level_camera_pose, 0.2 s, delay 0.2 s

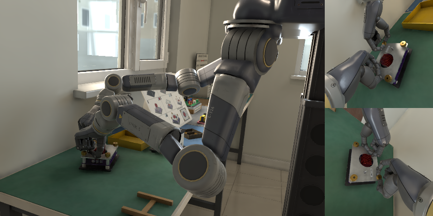R -227 343 924, 0 100 0, -54 0 -84, 0, tips 11 37 106, 25 57 108, 7 45 70, -9 42 62, -22 40 56. L -205 348 820, -9 99 8, 73 12 -68, 0, tips 17 -41 104, 20 -51 106, 7 -45 63, -10 -43 56, -22 -42 51. Base. Camera 386, 1 21 98, 100 -5 0
R443586481500600500446500416000t500500500i500500500m500500500r500500500l500500500 L449587455491599508573512432000t500500500i500500500m500500500r500500500l500500500 B500500500

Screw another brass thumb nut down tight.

Rt508508495i496491494 L449590454493600506573509432000t501495500i501506498m500500501
